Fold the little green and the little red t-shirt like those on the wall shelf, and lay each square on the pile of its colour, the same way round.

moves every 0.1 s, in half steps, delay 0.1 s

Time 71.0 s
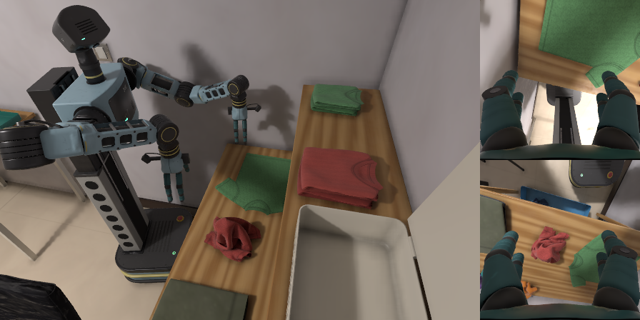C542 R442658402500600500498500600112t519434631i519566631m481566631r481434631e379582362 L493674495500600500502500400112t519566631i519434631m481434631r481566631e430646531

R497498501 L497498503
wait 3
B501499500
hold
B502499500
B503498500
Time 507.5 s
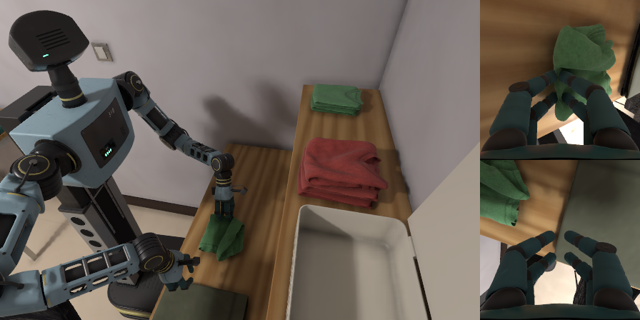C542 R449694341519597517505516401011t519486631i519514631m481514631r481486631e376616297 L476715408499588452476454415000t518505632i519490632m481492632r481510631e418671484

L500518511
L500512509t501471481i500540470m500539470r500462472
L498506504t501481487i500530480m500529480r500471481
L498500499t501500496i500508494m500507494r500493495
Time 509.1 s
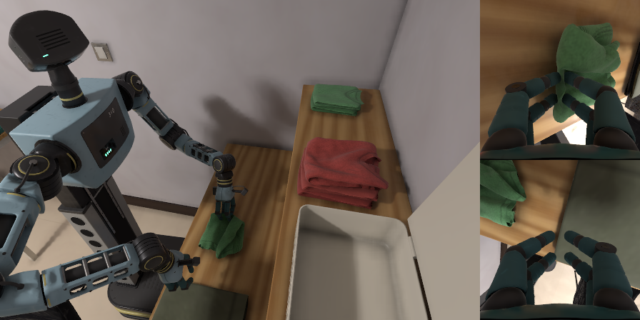C542 R449694341519597517505516401011t519486631i519514631m481514631r481486631e376616297 L476716409498588452476453415001t519512628i519494626m481490628r481510628e418671484

L503484514i500481505m500484504r500516504
L499478506503500499500t500503500i500493501m500494501r500505501
L499468502505498498500t500499500i500501500m500501500r500499500
L498462499509498495500
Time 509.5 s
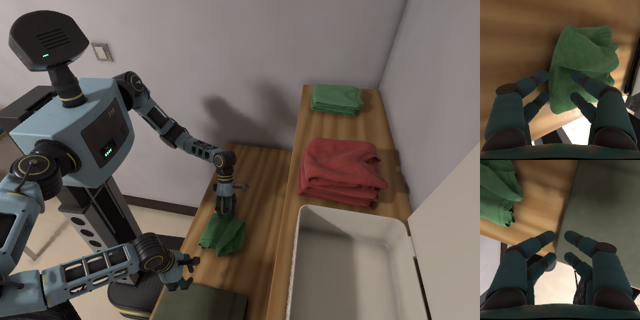C542 R449694341519597517505516401011t519486631i519514631m481514631r481486631e376616297 L477713412499588453476454415030t519522631i519476631m481476632r481524632e418670486

L496456498509498495500t500499500
L496456498509498493500
L496458498509498493500m500501500
L496462498509500493500
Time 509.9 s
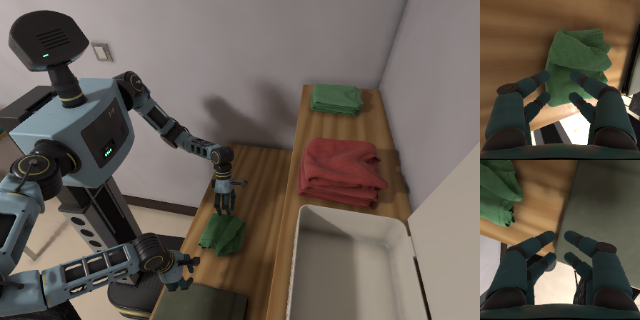C542 R449694341519597517505516401011t519486631i519514631m481514631r481486631e376616297 L477706411502591458475459412026t519521631i519479631m481478631r481522631e420670486

L496466494509500495500e515492496
L492470488507498494500e514492493
L489474480508498492500
L486476472508498491500
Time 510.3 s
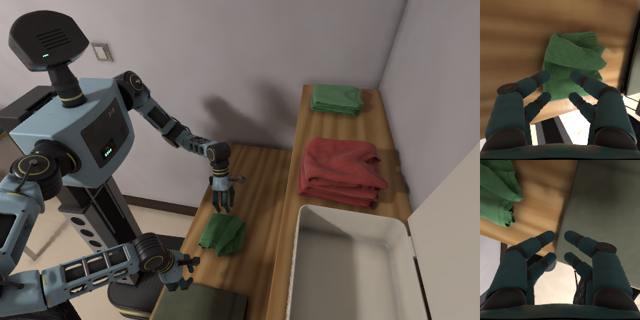C542 R449694341519597517505516401011t519486631i519514631m481514631r481486631e376616297 L476700410506592462475465410026t519521631i519479631m481479631r481522631e422669484

L482478466508498491500
L480478461508498491500
L479478458507498490500
L478480460506498492500
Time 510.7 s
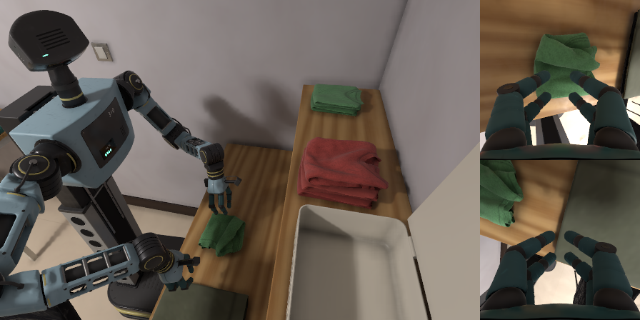C542 R449694341519597517505516401011t519486631i519514631m481514631r481486631e376616297 L474697404512594467474471408026t519521631i519479631m481479631r481522631e423668479

L479484463506498492500
L482486466503500493500
L485490474502500494500
L488492482502500496500
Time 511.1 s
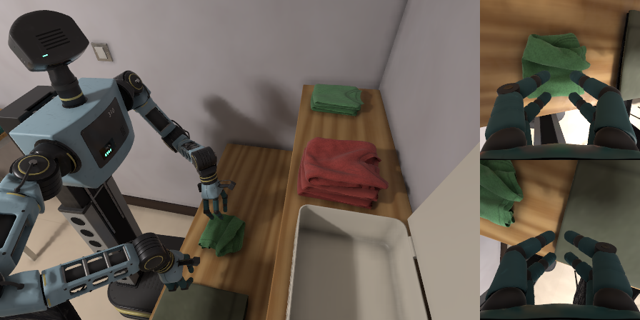C542 R449694341519597517505516401011t519486631i519514631m481514631r481486631e376616297 L471694397516594470474475407026t519521631i519479631m481479631r481522631e423668475

hold
hold
hold
hold
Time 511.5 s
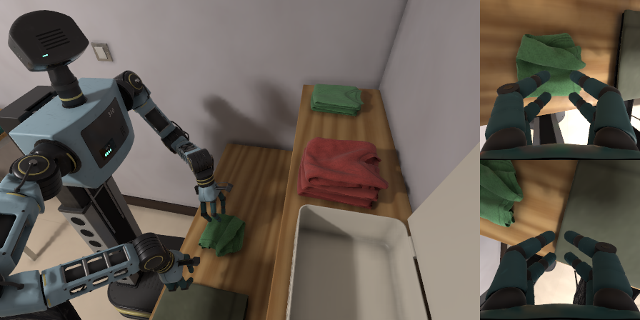C542 R449694341519597517505516401011t519486631i519514631m481514631r481486631e376616297 L470694395517594471473476407026t519521631i519479631m481479631r481522631e423667474

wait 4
L501502498502500496500t500501500i500499500m500499500
L501504492502502490500
L500506480505502485500
L500510470505504478500
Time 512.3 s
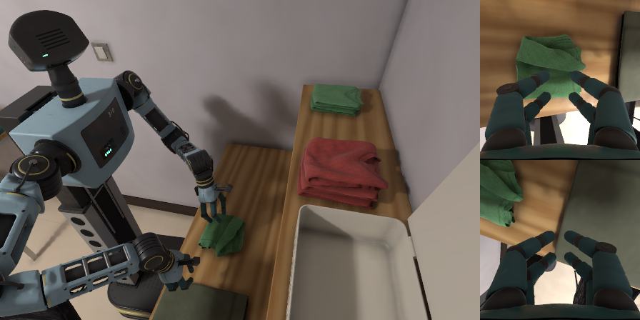C542 R449694341519597517505516401011t519486631i519514631m481514631r481486631e376616297 L470694394521594472472478407028t519522631i519478631m481478631r481522631e423667473

L500514459506506470500
L501518452508506466500
L503522447508506462500
L502524444509506460500e503492468
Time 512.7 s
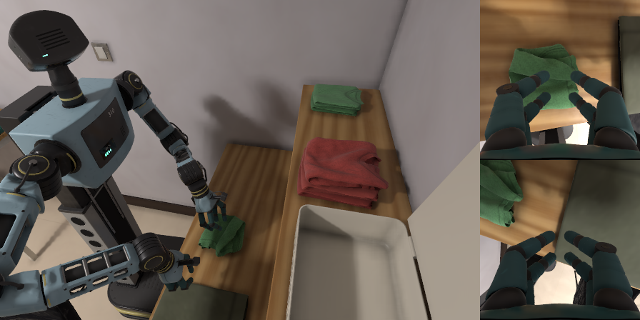C542 R449694341519597517505516401011t519486631i519514631m481514631r481486631e376616297 L471697386536590476466489407028t519522631i519478631m481478631r481522631e423667469

L502526444509508458500
L500528445509508460500
L500528450508508462500
L499528456505506467500
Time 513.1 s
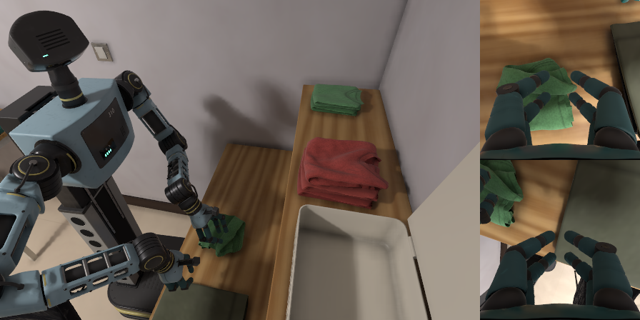C542 R449694341519597517505516401011t519486631i519514631m481514631r481486631e376616297 L472702377555581479461503408028t519522631i519478631m481478631r481522631e423665462

L499528467504506476500
L500528476501504483500
L498530488500502489500e499494487
L498530495e506492492
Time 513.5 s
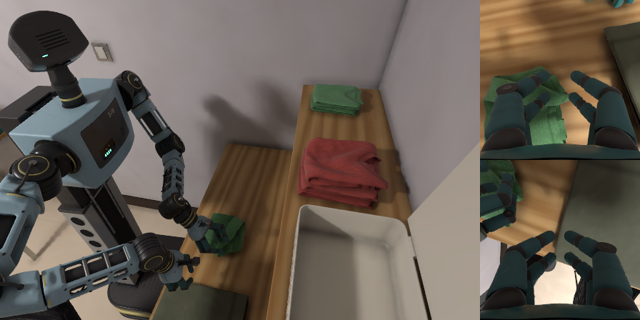C542 R449694341519597517505516401011t519486631i519514631m481514631r481486631e376616297 L473707372564574479460509409028t519522631i519478631m481478631r481522631e421664458

L498532499
L499532502
L499532502
L499528502e504496495
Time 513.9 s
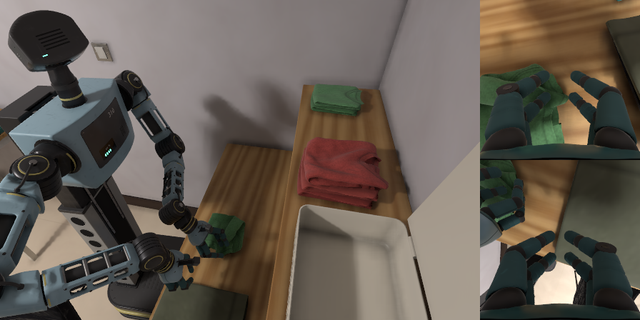C542 R449694341519597517505516401011t519486631i519514631m481514631r481486631e376616297 L473713371565573479460510409028t519522631i519478631m481478631r481522631e422664457

L497522501
L499516502
hold
Lt500495500i500505500m500506500r500494500
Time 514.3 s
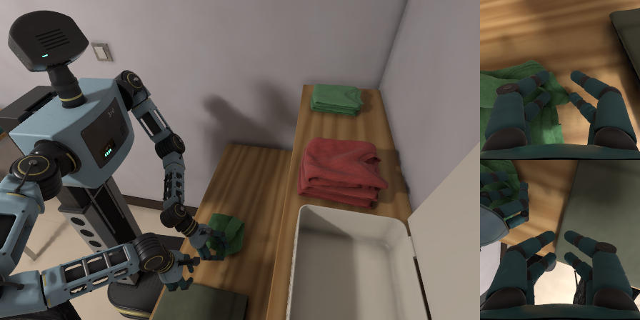C542 R449694341519597517505516401011t519486631i519514631m481514631r481486631e376616297 L473716371565573479460510409028t519522631i519478631m481478631r481522631e422663457

hold
L498500504t500495500i500505500m500506500r500494500
Lt500494500i500505500m500506500r500494500
L498498506t500495500i500505500m500506500r500494500
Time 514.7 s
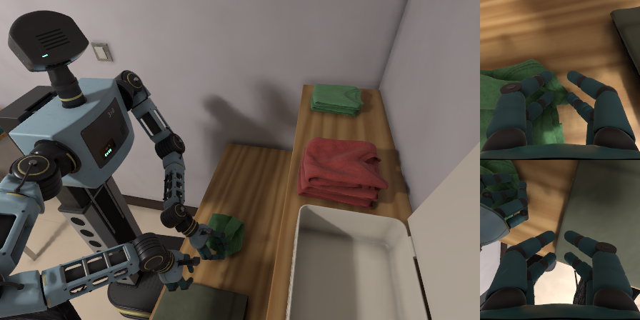C542 R449694341519597517505516401011t519486631i519514631m481514631r481486631e376616297 L473716371564574479460510409016t519516631i519483631m481484632r481515631e422664457

Lt500494500i500505500m500506500r500494500
L500498504t500494500i500505500m500506500r500494500
Lt500494500i500505500m500506500r500494500
L500498504t500494500i500505500m500506500r500494500
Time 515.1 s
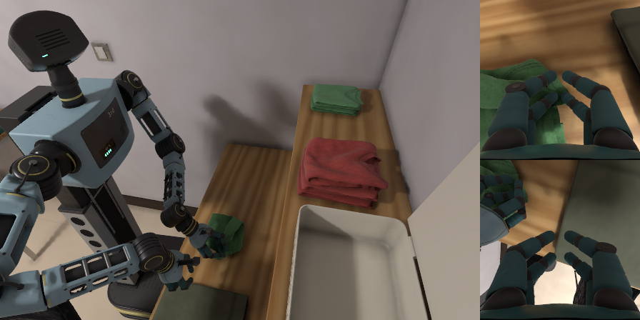C542 R449694341519597517505516401011t519486631i519514631m481514631r481486631e376616297 L473716372564574479460510409004t519509631i519489631m481490632r481509632e422664458

Lt500494500i500505500m500506500r500494500
Lt500494500i500505500m500507500r500494500
L498500504i500506500m500507499r500494499
Li500507499
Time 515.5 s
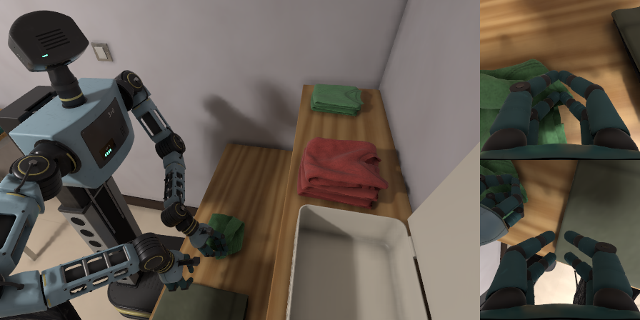C542 R449694341519597517505516401011t519486631i519514631m481514631r481486631e376616297 L473716372564574479460510409000t519504633i519491633m481494633r481506633e422664458

Li500509499
Lt500490495i500514493m500516492r500484492
Lt500480489i500527484m500529483r500471483
L498498504t500472482i500538471m500540470r500460470
L500494504t500471480i500540468m500542466r500459466
L499488506r500459466
L500478509m500541466
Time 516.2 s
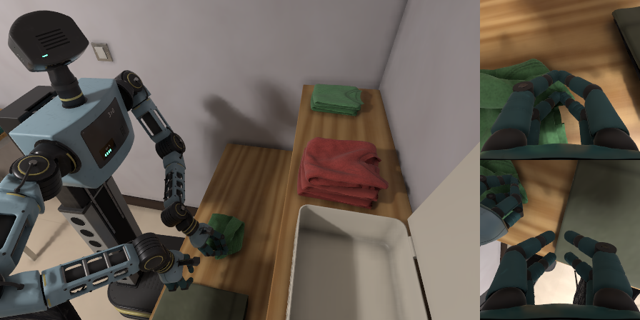C542 R449694341519597517505516401011t519486631i519514631m481514631r481486631e376616297 L473716372564574479460510409000t519502632i519493633m481495633r481505633e422664458

L502470512
L503464514
L504462517
L502462516
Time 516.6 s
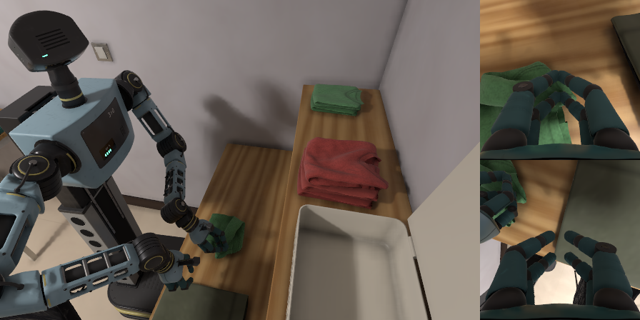C542 R449694341519597517505517401011t519486631i519514631m481514631r481486631e376616297 L473712374564574479460510409000t519502632i519493633m481495633r481504633e423664460

L502464516e514496513
L501470513
L500478509t500503499i500502498m500500498r500500498
Lm500499498r500501498
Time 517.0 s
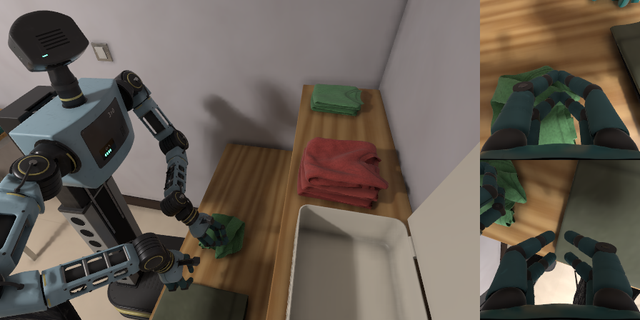C542 R449694341519597517505517401011t519486631i519514631m481514631r481486631e376616297 L474706376564574479460509409000t519502632i519493633m481495633r481505633e425664464

L500494504t500503499i500501498m500499498r500501498
Lt500495497i500511495m500510495r500491495
Lt500496498i500507497m500507497r500494497
Lm500506497
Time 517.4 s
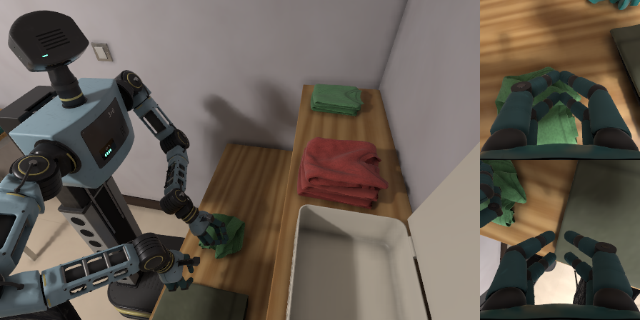C542 R449694341519597517505516401011t519486631i519514631m481514631r481486631e376616297 L474705377564574479460510409000t519506631i519494631m481494631r481506631e425664464

Lt500497499
Lt500499499i500503498m500503498r500497498
L498500499t500507500i500495499m500495499r500505499
L495502496499502502500t500515500i500486500m500486500r500514500
L494504493497502501500t500516500i500484500m500484500r500516500
L492506492497502503500
L491510490t500504500i500494500m500494500r500506500
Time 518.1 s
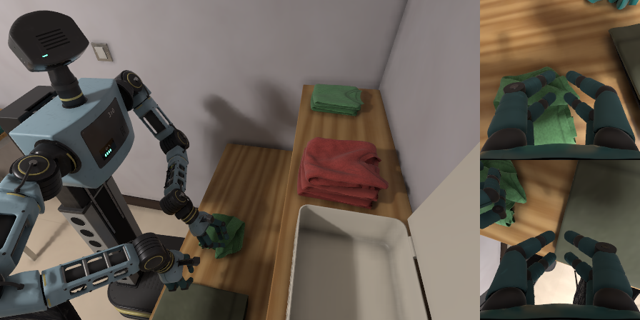C542 R449694341519597517505516401011t519486631i519514631m481514631r481486631e376616297 L474705376564574478459509409023t519521631i519481631m481481631r481519631e425664463

L492510488495502502500i500498500
L492512488t500499500
L493514491i500501500r500499500
L493514495497502501500m500501500
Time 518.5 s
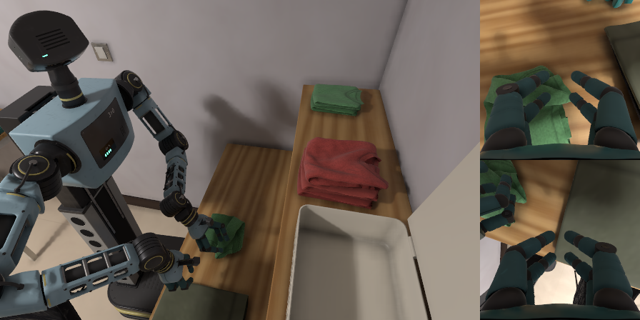C542 R449694341519597517505516401011t519486631i519514631m481514631r481486631e376616297 L473707373563574476458506409028t519522631i519478631m481478631r481522631e424664462

L494516498
L497520501t500499500
L497524501
L497528501
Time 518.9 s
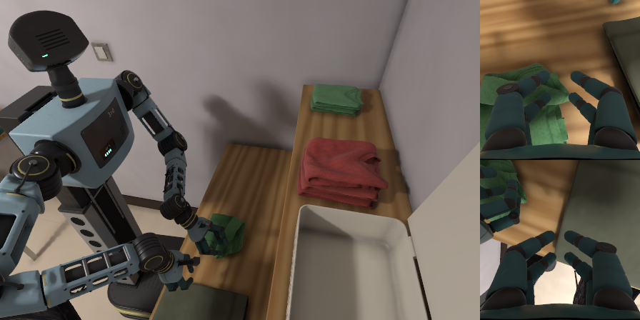C542 R449694341519597517505516401011t519486631i519514631m481514631r481486631e376616297 L472711373562574475458505410027t519522631i519478631m481479631r481521631e423665461

L498530504
L498530504
L498526504
L499520502
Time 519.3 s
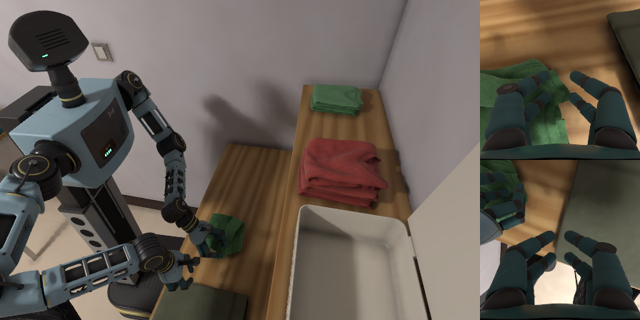C542 R449694341519597517505516401011t519486631i519514631m481514631r481486631e376616297 L472716373562574475457506410026t519521631i519479631m481479631r481521631e422665461

L499514502
hold
L499508502m500500501
Lt500496500i500505500m500504501r500496500
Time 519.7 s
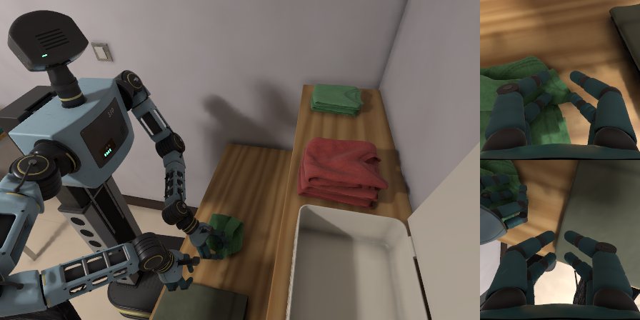C542 R449694341519597517505516401011t519486631i519514631m481514631r481486631e376616297 L472717373563574475457506410026t519521631i519479631m481479630r481521631e421665460

Le506498502
L500506504t500496500i500505500r500496500
Lt500496500i500505500m500504500r500496500
Lt500496500i500505500m500504500r500496500
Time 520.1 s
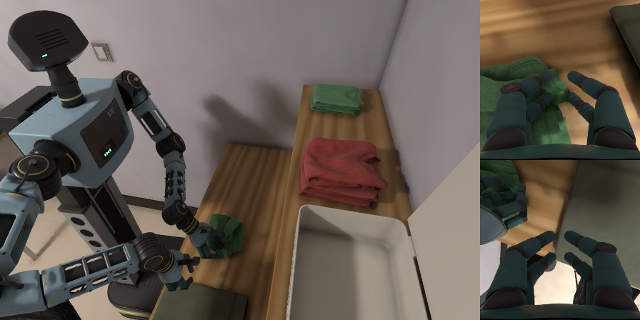C542 R449694341519597517505516401011t519486631i519514631m481514631r481486631e376616297 L472717373563574475457506410017t519517631i519483631m481482631r481518631e422665460

Lt500496500i500505500m500504500r500496500
Lt500496500i500505500m500504500r500496500
Lt500496500i500505500m500504500r500496500
Lt500496500i500505500r500496500
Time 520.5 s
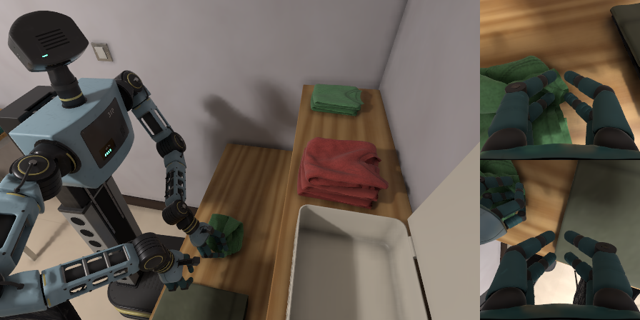C542 R449694341519597517505516401011t519486631i519514631m481514631r481486631e376616297 L472718373562574475457506410006t519512631i519489631m481485630r481513631e422665460

Lt500496500i500505500m500499501r500496500
Lt500496500i500505500r500495500
Lt500496500i500505500r500495500
Lt500495500i500506499r500495500
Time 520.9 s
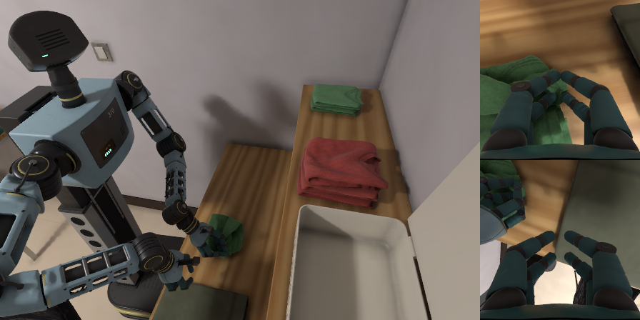C542 R449694341519597517505516401011t519486631i519514631m481514631r481486631e376616297 L472718373562574475457506410000t519508631i519494632m481486631r481509631e422665460

L498504504t500495500i500506499r500495500
Lt500494500r500495500
Lt500494499r500495500
L500504504t500493497i500511496m500505499r500494498
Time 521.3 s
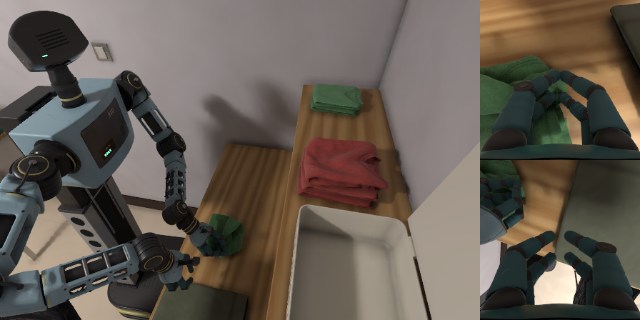C542 R449694341519597517505516401011t519486631i519514631m481514631r481486631e376616297 L472718373562574475457506410000t519506633i519493633m481486631r481504631e422665461

Lt500485492i500524487m500519493r500482490
L499504506t500476485i500536475m500531483r500471479
Lt500472481i500542466m500538475r500464470
Lt500472481
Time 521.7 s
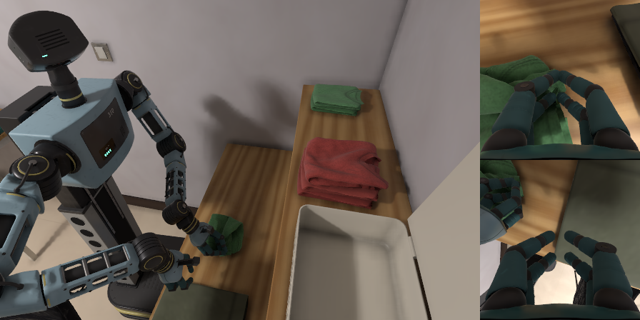C542 R449694341519597517505516401011t519486631i519514631m481514631r481486631e376616297 L472718373562574475457506410000t519504632i519494633m481487630r481502631e422665461

Li500542466
L500504504
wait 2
L499500506
L501494507
L502482510
L503472512
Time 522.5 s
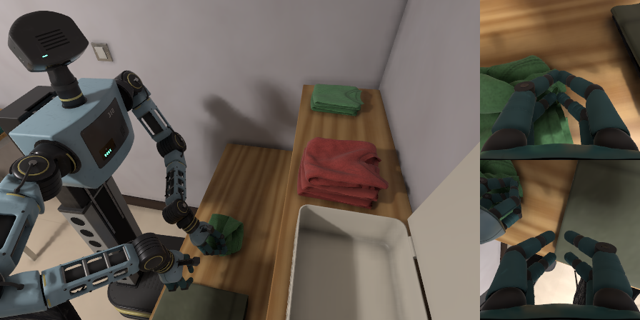C542 R449695341519597517505517401011t519486631i519514631m481514631r481486631e376616297 L472717374562574475457505410000t519503631i519494633m481487630r481502631e423665462

L503462514
L503458514
L504458515
L505462513
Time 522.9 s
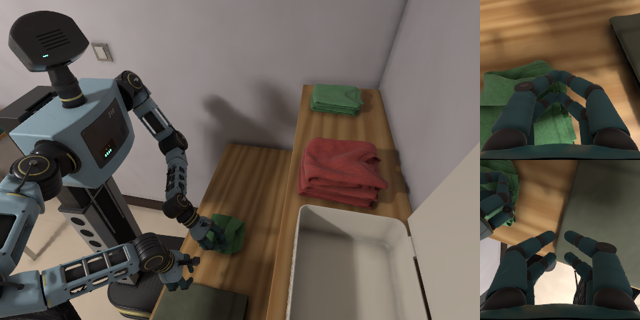C542 R449694341519597517505516401011t519486631i519514631m481514631r481486631e376616297 L473710376562574475457505410000t519503631i519494633m481488630r481502631e424665465

L504468511e512492507
L501476507
L499486506
L498494504
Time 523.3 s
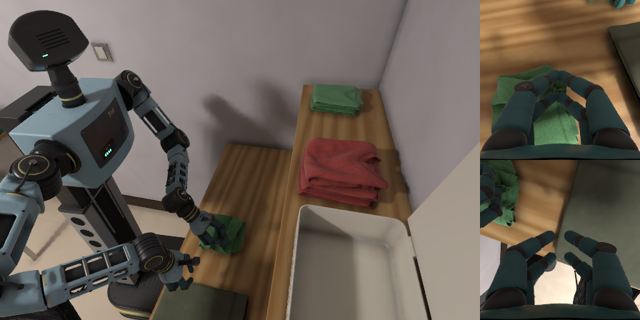C542 R449694341519597517505516401011t519486631i519514631m481514631r481486631e376616297 L474706377562574475457505410000t519503631i519494633m481488630r481502631e425665466

hold
hold
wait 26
L501490507497500501500
L503480512497500503500
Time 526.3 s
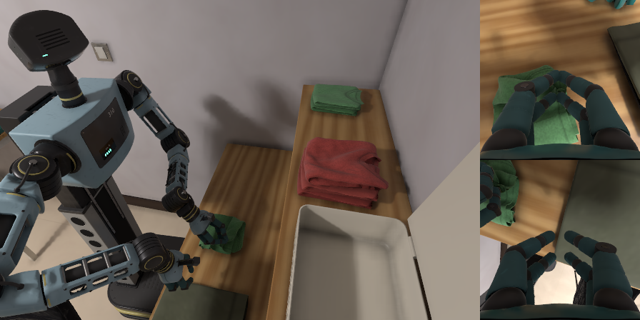C542 R449694341519597517505516401011t519486631i519514631m481514631r481486631e376616297 L474706377562574475457505410000t519503631i519494633m481488630r481502631e425665466

L508464523493498506500
L512452532491498507500
L517442540487498510500
L520436544487498510500e521494546
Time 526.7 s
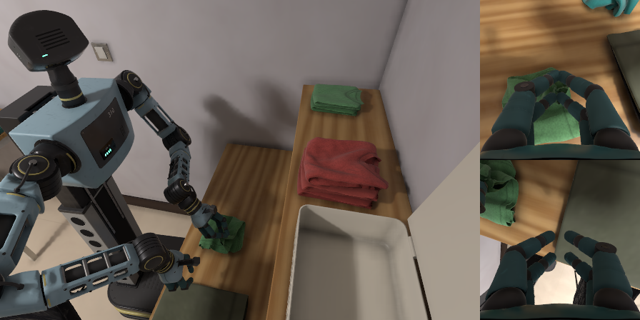C542 R449694341519597517505517401011t519486631i519514631m481514631r481486631e376616297 L476699381559575471458499409000t519503631i519494633m481488630r481502631e427665472

L522436549489498510500
L522440549489500510500
L523448552489500510500
L523454553489498510500
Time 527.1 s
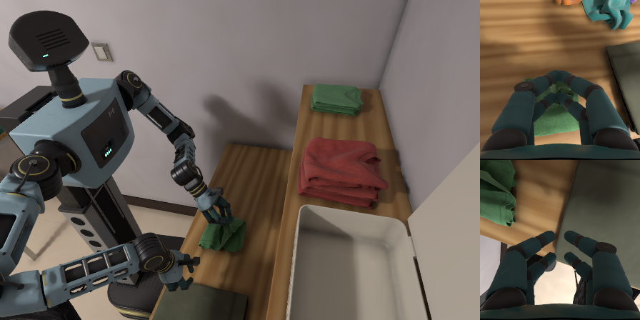C542 R449695341519597517505517401011t519486631i519514631m481514631r481486631e376616297 L479689389555577466459490409000t519503631i519494633m481488630r481502631e430664480

L525458559491498511500
L528462562491498511500
L530464567491498511500e510486552
L531468570491498511500e508484556
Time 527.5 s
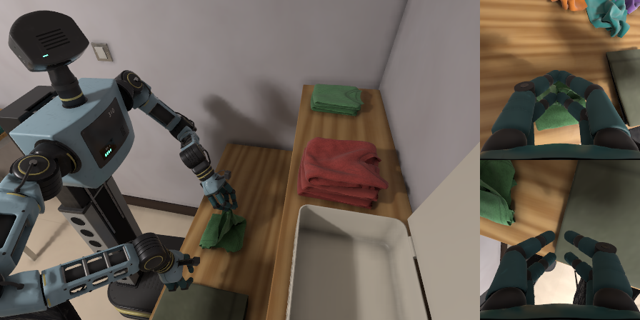C542 R449694341519597517505517401011t519486631i519514631m481514631r481486631e376616297 L483683398551578463460483410000t519503631i519494633m481488630r481502631e430663486

L531474570491500511500
L531484570491500511500
L531492570492500509500
L531500570493500512500
